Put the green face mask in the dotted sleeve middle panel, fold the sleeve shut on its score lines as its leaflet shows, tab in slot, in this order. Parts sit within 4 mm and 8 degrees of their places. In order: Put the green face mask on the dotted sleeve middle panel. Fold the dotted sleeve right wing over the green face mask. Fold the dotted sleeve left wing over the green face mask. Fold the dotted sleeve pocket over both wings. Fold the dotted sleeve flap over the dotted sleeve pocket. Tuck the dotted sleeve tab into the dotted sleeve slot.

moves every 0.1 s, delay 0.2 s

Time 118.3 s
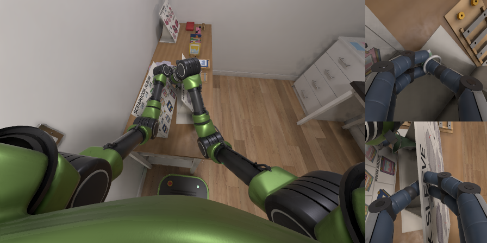C560 R501627393522578558597474498000t500492644i512505645m488509646e532632297 L485661435505591542577470556000t500505642i512495645m488496644e456628317 E506560

L500498500500499500500
hold
L499496500
L499495500
hold
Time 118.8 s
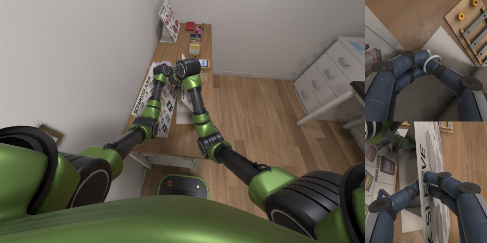C560 R501627393522578558597474498000t500492644i512505645m488509646e532632297 L485660435505591542577470557000t500505642i512495645m488496644e456628317 E506560

hold
hold
hold
hold
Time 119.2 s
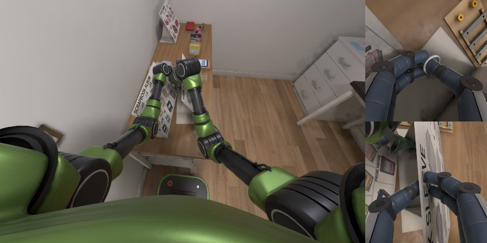C560 R501627393522578558597474498000t500492644i512505645m488509646e532632297 L485659435505591542577470557000t500505642i512495645m488496644e456628317 E506560

L499498500
L498496500499499500500
hold
hold
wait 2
